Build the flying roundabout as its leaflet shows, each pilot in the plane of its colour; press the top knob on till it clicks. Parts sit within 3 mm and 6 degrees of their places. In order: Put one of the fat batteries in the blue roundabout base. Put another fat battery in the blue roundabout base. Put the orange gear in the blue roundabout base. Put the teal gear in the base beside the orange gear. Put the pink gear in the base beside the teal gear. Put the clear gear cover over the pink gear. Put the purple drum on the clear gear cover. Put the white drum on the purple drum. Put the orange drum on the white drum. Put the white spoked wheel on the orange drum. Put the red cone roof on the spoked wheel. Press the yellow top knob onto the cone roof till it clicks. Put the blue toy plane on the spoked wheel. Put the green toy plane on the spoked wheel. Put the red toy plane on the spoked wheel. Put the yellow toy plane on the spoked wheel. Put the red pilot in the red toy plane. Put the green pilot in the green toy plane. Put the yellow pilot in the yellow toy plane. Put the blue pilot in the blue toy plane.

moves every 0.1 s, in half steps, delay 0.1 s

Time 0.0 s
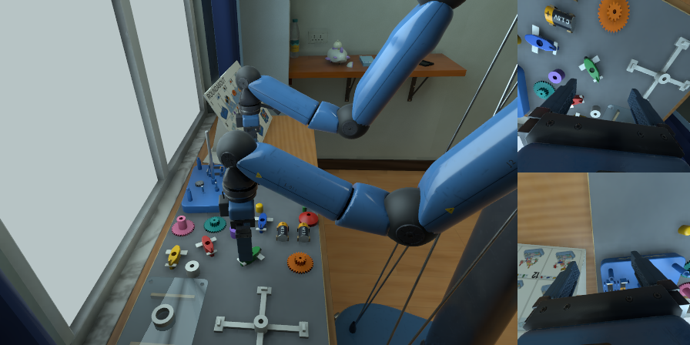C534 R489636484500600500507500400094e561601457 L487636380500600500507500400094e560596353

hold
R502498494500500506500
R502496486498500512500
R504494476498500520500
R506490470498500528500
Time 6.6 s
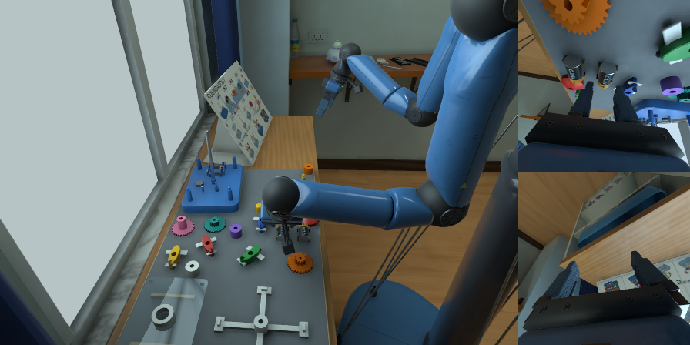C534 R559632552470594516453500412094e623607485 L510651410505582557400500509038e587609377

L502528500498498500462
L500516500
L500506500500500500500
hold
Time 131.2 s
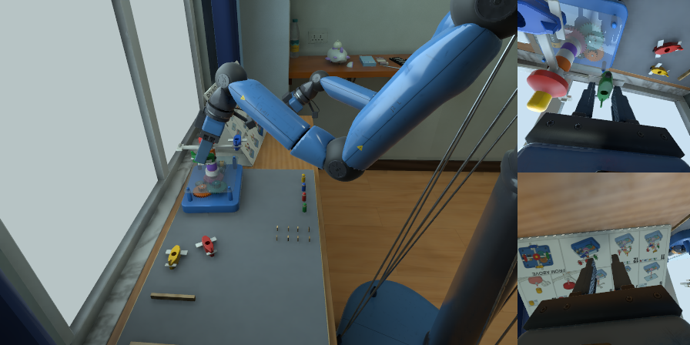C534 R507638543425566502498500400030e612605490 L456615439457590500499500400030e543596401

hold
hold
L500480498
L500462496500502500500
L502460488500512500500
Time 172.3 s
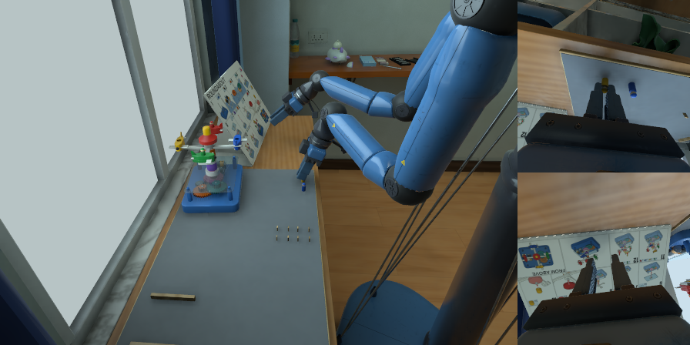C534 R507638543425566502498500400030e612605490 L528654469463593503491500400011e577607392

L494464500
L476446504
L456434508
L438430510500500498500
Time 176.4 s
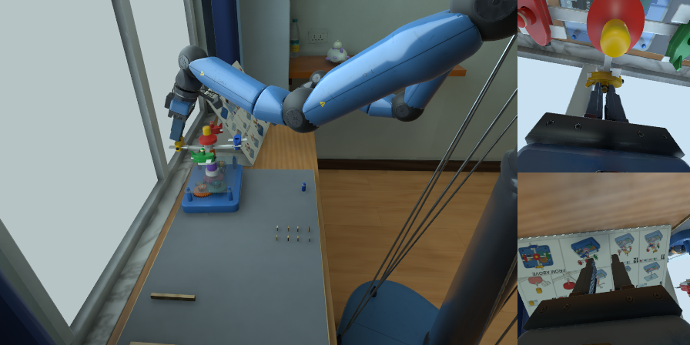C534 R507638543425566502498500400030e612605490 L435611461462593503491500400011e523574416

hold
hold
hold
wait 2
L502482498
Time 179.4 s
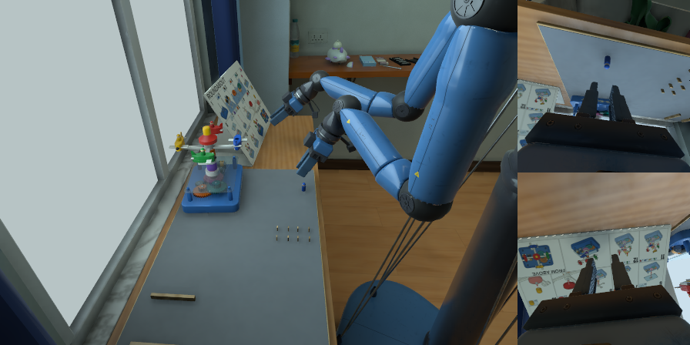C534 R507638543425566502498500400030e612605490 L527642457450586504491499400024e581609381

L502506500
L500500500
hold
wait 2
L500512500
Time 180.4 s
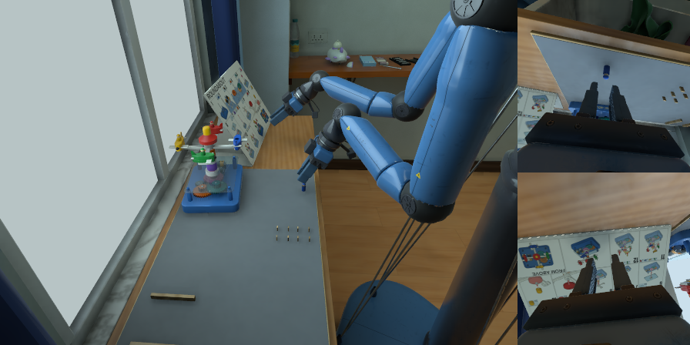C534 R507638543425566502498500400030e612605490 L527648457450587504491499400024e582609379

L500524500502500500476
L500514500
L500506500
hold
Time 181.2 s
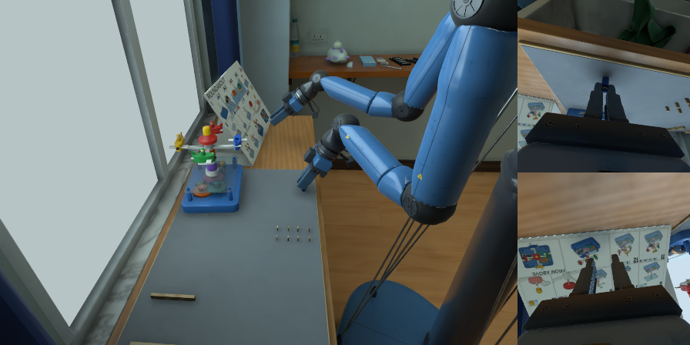C534 R507638543425566502498500400030e612605490 L527654457450587505491500400011e582609378

L476432502500504500500
L456418504500506500500
L442414504500508500500
L432418504498510500500
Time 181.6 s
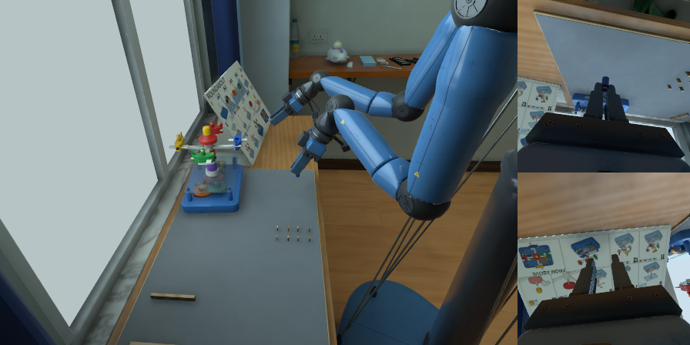C534 R508638543425566502498500400030e612605490 L520638457451587507487501401011e580609382

L428422506498512500500
L426422506500512502500
L422426505500510502500
L420428505500510500500
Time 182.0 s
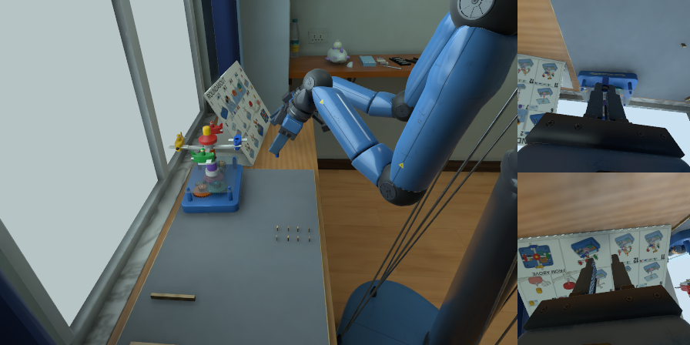C534 R507638543425566502498500400030e612605490 L504621459451587511478500402011e573607392

L418432507500512500500
L418436507500514500500
L424450507500512500500
L436464504500510502500
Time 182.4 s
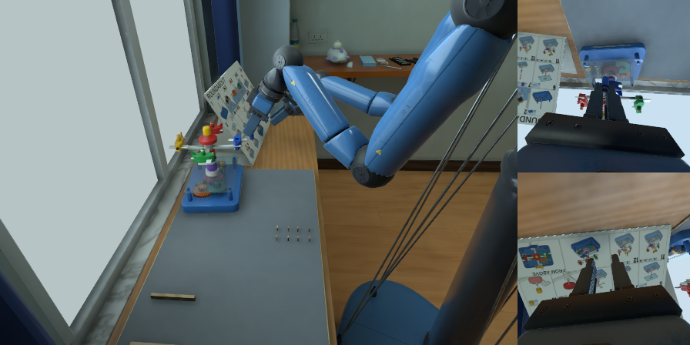C534 R507638543425566502498500400030e612605490 L486606460453587516469500405011e560602402

L458488502500506502500
L480504502
L492506500
hold
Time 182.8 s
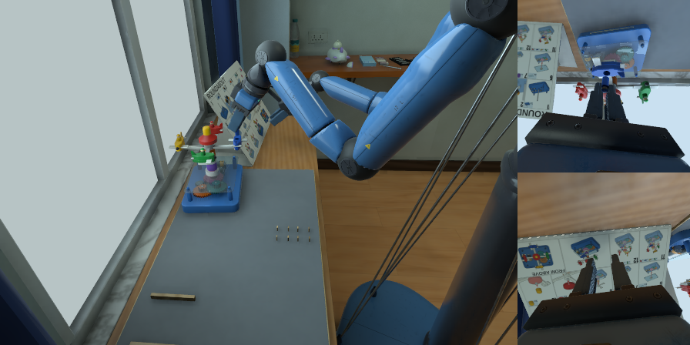C534 R507638543425566502498500400030e612605490 L478605461453587517466500406011e553599405

hold
hold
L500508500
L500516500
L502516500
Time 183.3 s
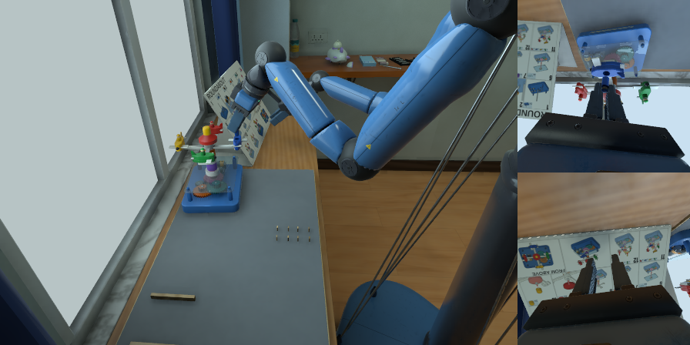C534 R507638543425566502498500400030e612605490 L478605461453587517466500406011e553599405

L502512498
L502510498
L500510500
L500510500
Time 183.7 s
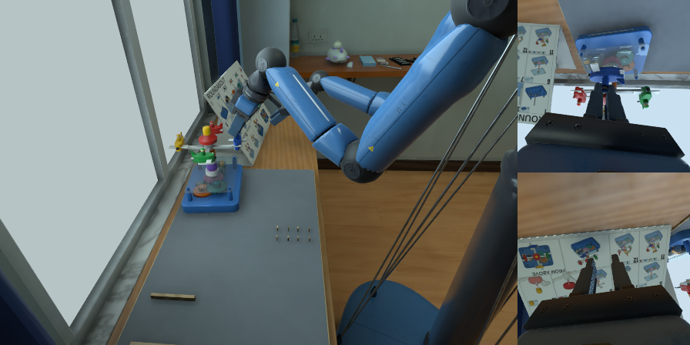C534 R507638543425566502498500400030e612605490 L478609460453587517466500406011e555600403

L500508500
L500504500
hold
hold
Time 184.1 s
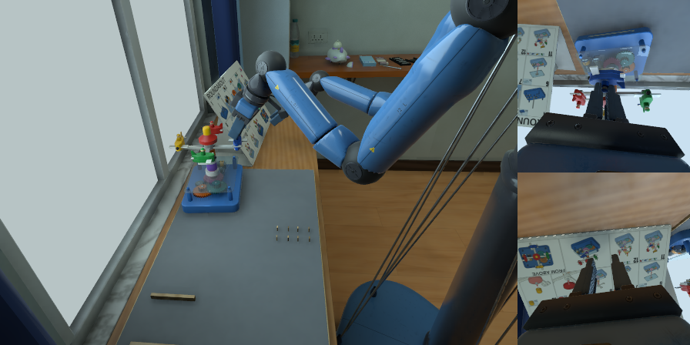C534 R507638543425566502498500400030e612605490 L478610461453587517466500406011e555600403

L500500500500500500510
L500500500500500500509
L500498500
hold
hold
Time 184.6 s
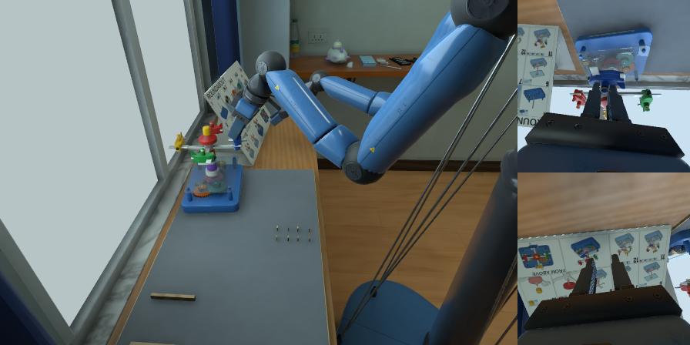C534 R507638543425566502498500400030e612605490 L478610461453587517466500406020e555600403

hold
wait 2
L502482498
L506468496
L520472490
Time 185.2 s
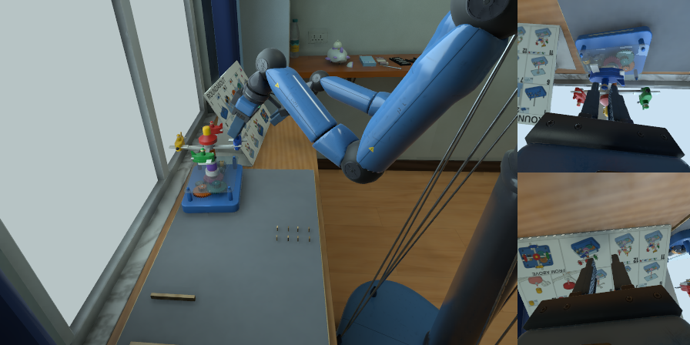C534 R507638543425566502498500400030e612605490 L478607460453586517466500406020e554600404

L540486480500500498540
L564504468500500498540
L580516457500500500540
L588522453500500500540
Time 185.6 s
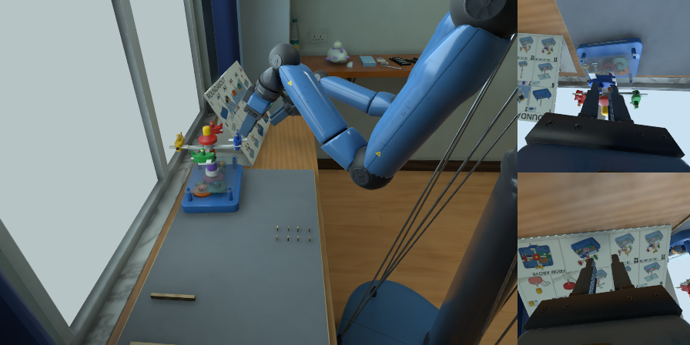C534 R507638543425566502498500400030e612605490 L488606455454587517466500406028e559602401

L590524453500500500540
L584522455498500500540
L572520462498500500530
L552516474
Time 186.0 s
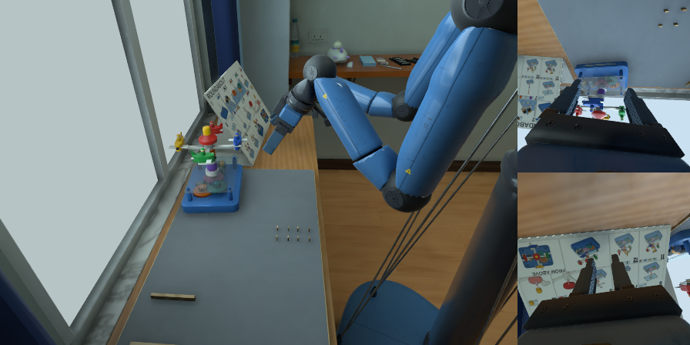C534 R508638543425566502498500400030e612605490 L507611445453587517465500406086e574608387

L532510484
L514504492
L504502498
hold
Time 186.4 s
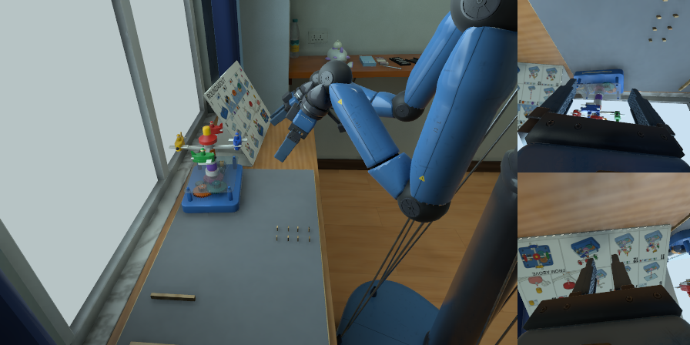C534 R507638543425566502498500400030e612605490 L513612442453587517465500406094e580609380

hold
hold
hold
hold
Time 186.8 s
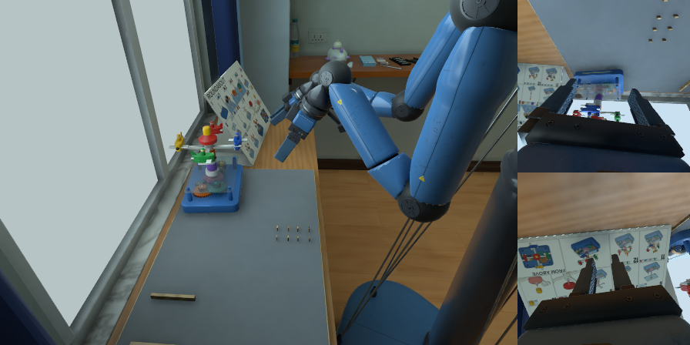C534 R507638543425566502498500400030e612605490 L513613442453587517465500406094e580609380

hold
hold
hold
hold
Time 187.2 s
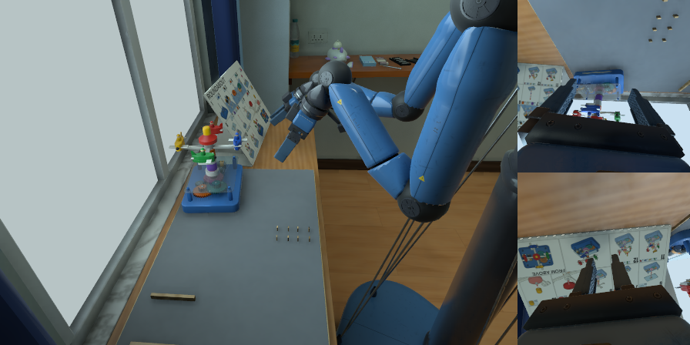C534 R507638543425566502498500400030e612605490 L513613442453587517465500406094e580609380

done
